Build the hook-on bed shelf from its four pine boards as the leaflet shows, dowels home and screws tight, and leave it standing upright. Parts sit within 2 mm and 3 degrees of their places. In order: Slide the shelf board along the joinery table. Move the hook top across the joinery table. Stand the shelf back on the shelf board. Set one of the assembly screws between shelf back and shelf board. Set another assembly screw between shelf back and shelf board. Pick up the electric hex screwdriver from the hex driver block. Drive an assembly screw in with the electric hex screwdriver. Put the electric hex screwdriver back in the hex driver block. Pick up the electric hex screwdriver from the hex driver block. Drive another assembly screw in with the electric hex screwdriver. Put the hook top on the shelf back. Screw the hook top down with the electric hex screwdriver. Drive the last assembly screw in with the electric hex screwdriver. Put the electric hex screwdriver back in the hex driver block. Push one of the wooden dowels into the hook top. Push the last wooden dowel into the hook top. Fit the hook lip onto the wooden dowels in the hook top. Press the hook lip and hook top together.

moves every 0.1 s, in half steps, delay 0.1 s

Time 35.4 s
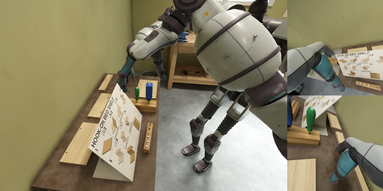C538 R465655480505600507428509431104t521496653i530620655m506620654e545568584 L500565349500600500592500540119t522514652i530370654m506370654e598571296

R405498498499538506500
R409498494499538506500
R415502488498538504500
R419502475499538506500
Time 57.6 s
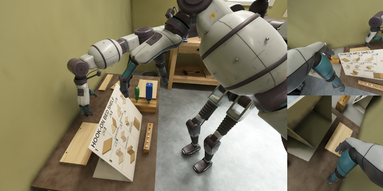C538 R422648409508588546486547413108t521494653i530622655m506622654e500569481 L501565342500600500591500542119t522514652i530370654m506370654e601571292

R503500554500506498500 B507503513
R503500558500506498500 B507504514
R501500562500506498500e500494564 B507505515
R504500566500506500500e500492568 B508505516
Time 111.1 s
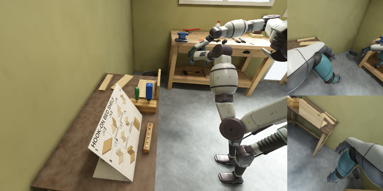C538 R630641574500600500400500507100t521498653i529618655m506619654e768568578 L606619498527579555589501455070t521487653i530397655m506396654e618656372

R500502500e505538493 Le475528530
Re505538493 Le477526530
Re504538496 Le476524528
R500500500e504538496 L502500500e476522526
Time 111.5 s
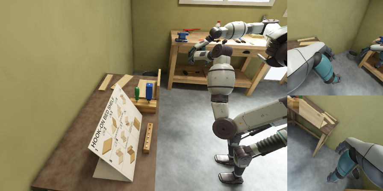C538 R630641574500600500400500507100t521498653i529618655m506619654e769574577 L606619498527579555589501455070t521487653i530397655m506396654e615661376

Re502534496 Le480520524
R500500500e502528498 Le484516522
R500502500e500522498 L500500502e485512517
Re500520498 Le487510513
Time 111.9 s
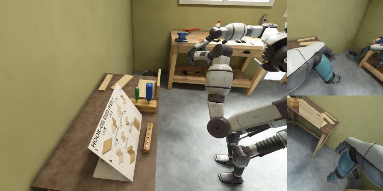C538 R630641574500600500400500507100t521498653i529618655m506619654e770581576 L606619498527579555589501455070t521487653i530397655m506396654e610665381

Re500516498 L500502500e491510509
L500502500e495508507
R500502500
hold
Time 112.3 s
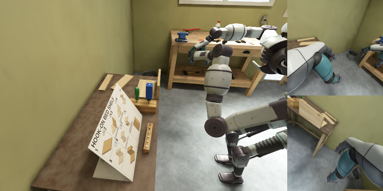C538 R630641574500600500400500507100t521498653i529618655m506619654e770584576 L606619498527579555589501455070t521487653i530397655m506396654e608667384

hold
hold
Lt500501500i500499500m500501500
Lt500506501i498493501m500514495
Lt500515501i495484501m501536479
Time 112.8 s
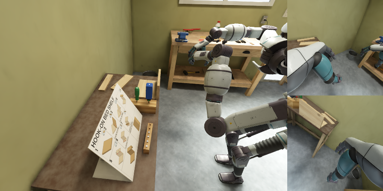C538 R630641574500600500400500507100t521498653i529618655m506619654e770585576 L606619498527579555589501455071t521488653i530396655m506397654e608667384

Lt500522500i493482500m502543457
Lt500520498i494482497m502533451
Lm502514462
hold
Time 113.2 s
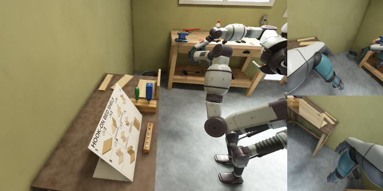C538 R630641574500600500400500507100t521498653i529618655m506619654e770585576 L606619498527579555589501455083t521512652i522372653m508445601e608667384

Lm500501493
Lm500500497
R494500499t500502500i500497500m500497500 L498502496t500497501i499503501
R485500493t500504500i500496500m500495500 L491504487498500500500t500494502i499506502m500500499e488492477
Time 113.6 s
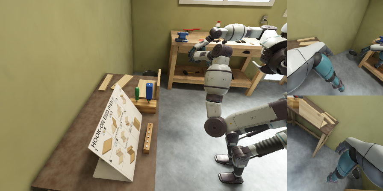C538 R630641574500600500400500507100t521498653i529618655m506619654e770585576 L606619498527579555589501455085t521514652i522371653m508445593e608667384

R467500487500502500500t500504500i500496500m500495500 L477508472496498502500t501491501i500509501e469476447
R442500481i500499500m500499500 L462512453494496505500t500490501i500511501e454456410
R419500473500502500500t500509500i500494500m500497500 L450516436493494507500t500489500i500510500e447438378
R403500466500504500500t500499500i501500500m500499500 L439518423491492507500t500490500i500510500e456436369
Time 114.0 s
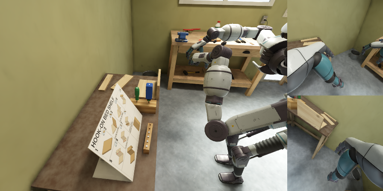C538 R618641570500600500400500508089t521504653i529614655m506614654e758585581 L599622489523582552590502457066t522501654i521384655m508445593e600659366

R394502463t500499500i501500500 L432520416491492507500t500490500i500510500e480460383
R392502463502504500500i500502500 L432522416491494509500t500491499i500511496e501482401
R394502463502504500500 L434522415489494509500t500491496i501511490
R394500463500504502500 L434520415489492509500t501490490i502510486
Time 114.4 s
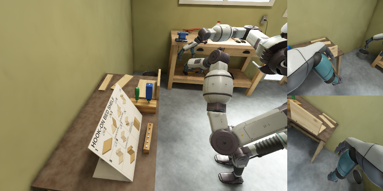C538 R596642563501600500401501511089t521503653i530613655m506613654e733588589 L585626471515587547592505462046t522489653i522399651m508445593e598653344

R398500465500504502500 L432522416489492509500t502490485i503509485
R409500468 L432522416489492509500t502491484i502509490
R427500474502502502500 L432522416489492509500t501493489i502509495
R452500482 L434520415489492509500t500492495i501509499
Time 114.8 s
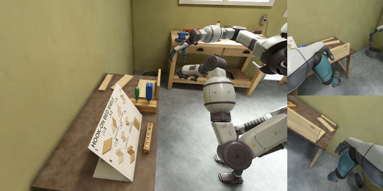C538 R578642557501600499401501513090t521503653i530613655m506613654e715590590 L572631455507591541594508466029t524477637i525410636m508445593e601651331

R475498492 L436522415489492509500t500491498i501505500e527498437
R492500497 L436522415489492509500t500492499i501505500
L434524417489492509500i500504500
L432520418489492509500t500499500i500504500
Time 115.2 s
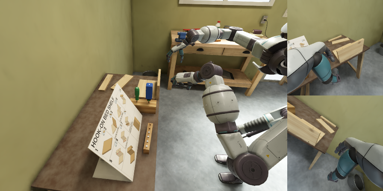C538 R573642555500600500401500514090t521503653i530613655m506613654e708591590 L556636434498594533595512471014t524467633i526419635m508445593e608650314

L434522417489492509500t500499500
L434524415489492509500t500498500
L434522415489492509500t500496500e527482445
L434522415489492509500t501497499i501504499m500500499e526480450
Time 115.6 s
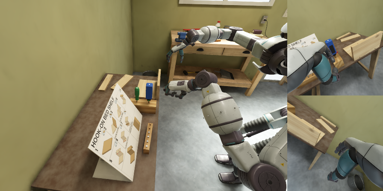C538 R573642555500600500401500514090t521503653i530613655m506613654e708591590 L543640418492596526596515474012t524465633i526421636m508446593e612648305

L434522417489492511500t501500500i500500499m500500501e526484454
L434524417489492511500t500499500i500499500m500500501e527488459
L434524417491492509500m500500501e525488464
L432522416491490509500e521488468
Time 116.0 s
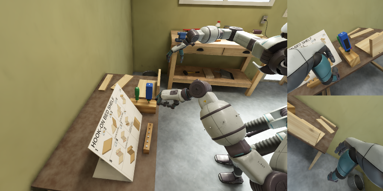C538 R573642555500600500401500514090t521503653i530613655m506613654e708591590 L527645398484597517596520479010t524463633i526421635m508446593e619643293

R500500500 L434524415489492511500e519488470
L434522417489492511500e518490474
L437528421489492509500e516492478
L446536431491492509500
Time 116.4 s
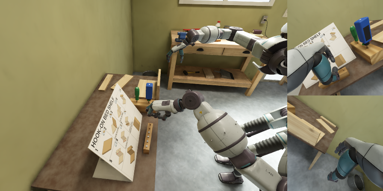C538 R573642555500600500401500514090t521503653i530613655m506613654e708591590 L515650382477597509595524482009t524463633i526421635m508446593e622641289

L459546449493494507500
L480552474
L495546492
L500532500
